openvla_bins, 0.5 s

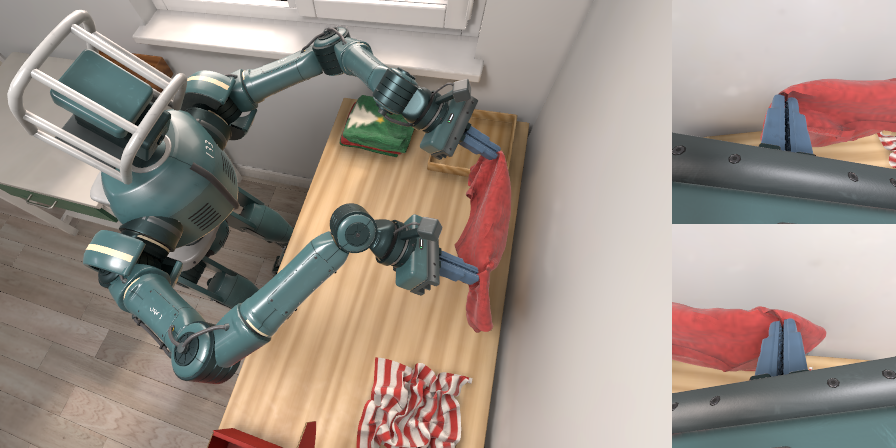R 211 80 617, 90 36 25, -14 78 -60, 3. L 281 -133 703, 87 44 23, -44 90 -8, 2. Base. Camera 1045, -14 -42 -89

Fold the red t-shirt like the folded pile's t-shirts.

87 136 185 137 107 134 3 83 137 185 134 107 138 0 128 128 128
